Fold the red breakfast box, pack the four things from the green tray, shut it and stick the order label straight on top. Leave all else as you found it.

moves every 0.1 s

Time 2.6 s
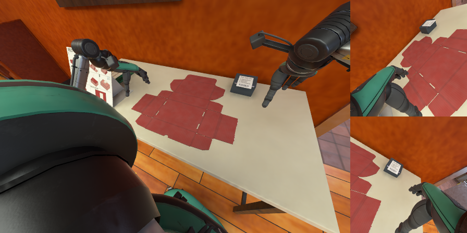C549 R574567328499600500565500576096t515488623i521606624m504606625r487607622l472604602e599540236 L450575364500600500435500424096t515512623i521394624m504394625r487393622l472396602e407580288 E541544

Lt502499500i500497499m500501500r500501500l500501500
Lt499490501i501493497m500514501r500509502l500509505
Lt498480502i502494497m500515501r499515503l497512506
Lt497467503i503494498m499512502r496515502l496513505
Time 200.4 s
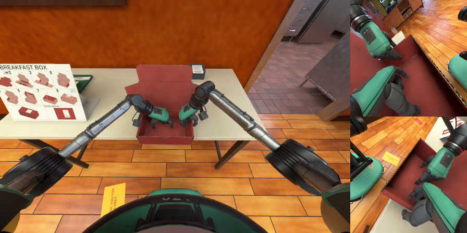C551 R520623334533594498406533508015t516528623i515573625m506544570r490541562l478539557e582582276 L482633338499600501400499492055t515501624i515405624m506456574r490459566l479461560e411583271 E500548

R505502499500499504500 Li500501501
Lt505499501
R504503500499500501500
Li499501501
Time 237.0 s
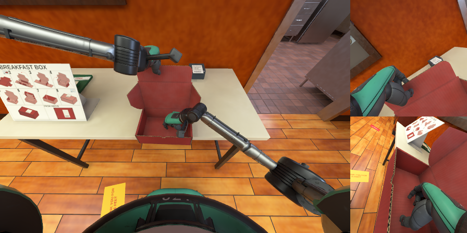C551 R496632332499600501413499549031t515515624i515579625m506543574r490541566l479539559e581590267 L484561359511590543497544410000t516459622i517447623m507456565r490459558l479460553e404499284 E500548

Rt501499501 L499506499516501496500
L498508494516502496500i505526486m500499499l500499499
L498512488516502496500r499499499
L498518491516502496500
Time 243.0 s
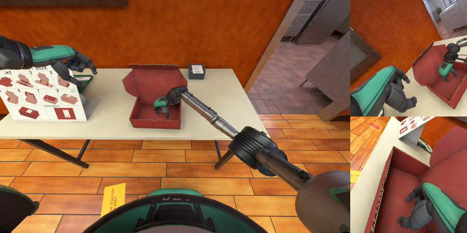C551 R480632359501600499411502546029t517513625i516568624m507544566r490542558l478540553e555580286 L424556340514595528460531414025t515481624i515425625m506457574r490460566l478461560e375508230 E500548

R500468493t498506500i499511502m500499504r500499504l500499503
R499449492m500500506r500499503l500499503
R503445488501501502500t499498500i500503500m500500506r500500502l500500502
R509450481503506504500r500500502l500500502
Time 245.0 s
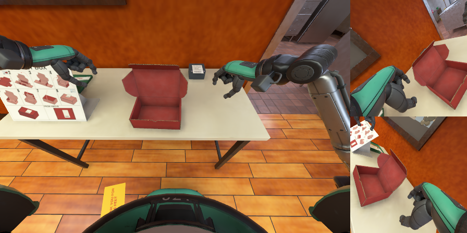C552 R545566337485596525450471582032t515515625i515579625m506544574r490540566l478539560e608576254 L424556340514595528460531414025t515481624i515425625m506457574r490460566l478461560e375508229 E500548

R551480501501506500500
R550479501500506500500
R550479501500506500500e508493489
R550479501500505500500e506496491
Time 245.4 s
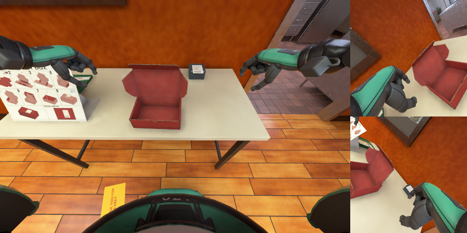C552 R566558337486595527457469585032t515515625i515579625m506544574r490540566l478539560e614572247 L424556340514595528460531414025t515481624i515425625m506457574r490460566l478461560e375508229 E500548

R543483501500505500500
R524490501
R508497500
hold
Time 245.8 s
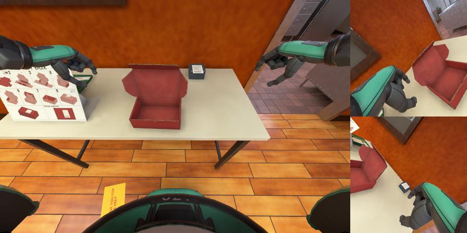C552 R575554338487595528460469586032t515515625i515579625m506544574r490540566l478539560e615571245 L424556340514595528460531414025t515481624i515425625m506457574r490460566l478461560e375508229 E500548

hold
hold
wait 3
Lt500501500i500499500
Lt500511502i500486500m500499505r500500503
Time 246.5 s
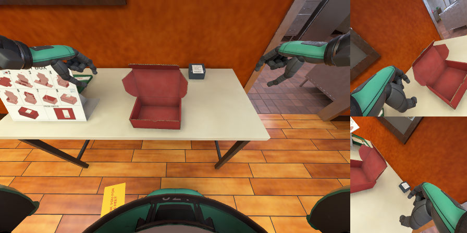C552 R575554338487595528460469587032t515515625i515579625m506544574r490540566l478539560e615570245 L424556340514595528460531414025t515481624i515425625m506457574r490460566l478461560e375508229 E500548

Lt498528499i501471496m498480531r499495523l501502509
Lt499542491i504454486m498442541r497464546l498485537
Lt500543483i506459483m498418527r494425540l493445543
Lt499529485m500435506r498419517l488418519
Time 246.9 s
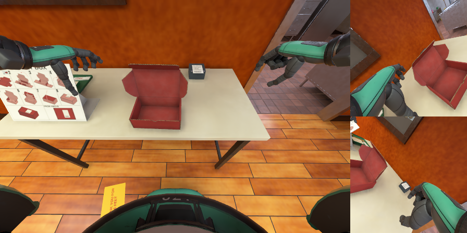C552 R575554338487595528460469587032t515515625i515579625m506544574r490540566l478539560e615570245 L424556340514595528459531414096t514527615i520377612m503392616r486411616l474432605e375508229 E500548

Lt501515489i502488492m501467494r501445496l490429491
Lm500487494l497466482
Lt501503497r501490494l502490490
R508499497500502500500 Ll502494493
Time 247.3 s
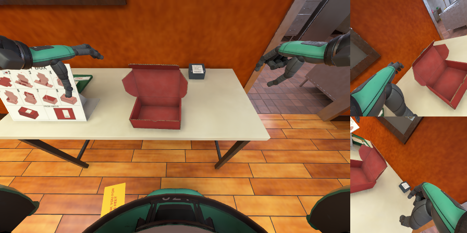C552 R575554337487595528460469587032t515515625i515579625m506544574r490540566l478539560e615570245 L424556340514595528460531414096t515536607i521370607m504370608r488372606l469379588e375508229 E500548

R526499490500506500500
R543499484501510500500 Lt500500499
R550500482500512500500
R551500482500512500500
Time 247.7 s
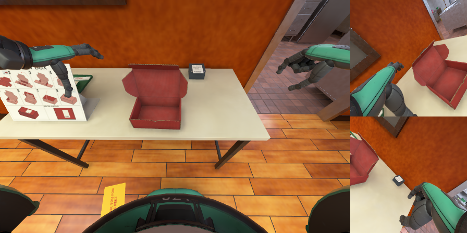C552 R593554331491595530473469591032t515515625i515579625m506544574r490540566l478539560e613575239 L424556340514595528460531414096t515537606i521370607m504370608r487370604l469375583e375508229 E500548

R551499483500512500500
R551499483499512499500
R550499483499512499500
R543500485499511500500
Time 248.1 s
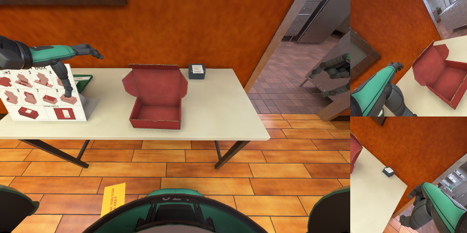C552 R614554324496595531489469594032t515515625i515579625m506544574r490540566l478539560e611578233 L424556340514595528460531414096t515536606i521370607m504370608r487370604l469375583e375508229 E500548

R525500491
hold
R500500500500500499500
hold
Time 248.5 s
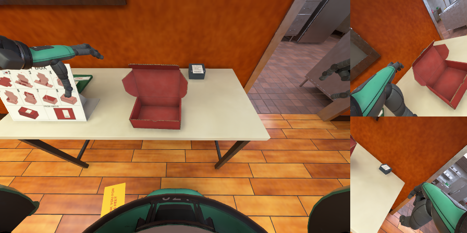C552 R618554322497595531492469595032t515515625i515579625m506544574r490540566l478539560e611578232 L424556340514595528460531414096t515536606i521370607m504370608r487370604l469375583e375508229 E500548

hold
hold
L497499501500499500500
L492499502500498500500e499504499
L486500504499497500500e497509498
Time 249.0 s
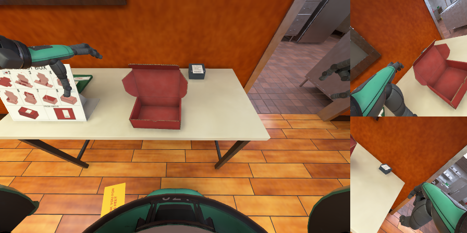C552 R618554322497595531492469595032t515515625i515579625m506544574r490540566l478539560e611578232 L423556340514595528461531413096t515536606i521370607m504370608r487369604l469375583e375508229 E500548

L481500505499496500500e497512499
L475500506498495500500e496514498
L471501507498494499500e496516499
L468503508497493499500e496518501
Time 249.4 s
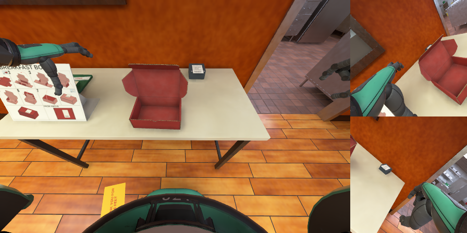C552 R618554322497595531492469595032t515515625i515579625m506544574r490540566l478539560e611578232 L413556342513596526467529410096t515536606i521370607m504370608r487369604l469375583e373514228 E500548

L467506508496492500500e496521504
R500499500 L468508509495493500500e496522507
L469510509493493500500e497520512
L471512509492494501500e497521514
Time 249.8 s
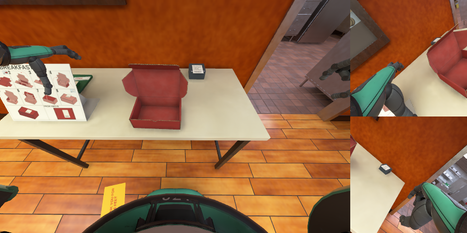C552 R618554322497595531492469595032t515515625i515579625m506544574r490540566l478539560e611578232 L399560346511597520477522405096t515536606i521370607m504370608r487369604l469375583e372523231 E500548

L473512510491495501500e499519517
L477512511491495502500e500516521
L480511511490496503500e501514523
L482508510490497504500e502512526
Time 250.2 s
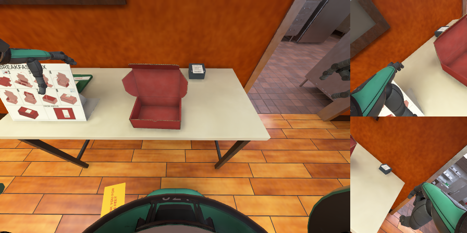C552 R618554322497595531492469595032t515515625i515579625m506544574r490540566l478539560e611578232 L389565349509599507484509402096t515536606i521370607m504370608r487369604l469375583e372530239 E500548

Re500499499 L484504510489497505500e504503526
L485501509489497507500e504498526
L483495509489496509500e505493527
L484490508489496509500e506489526
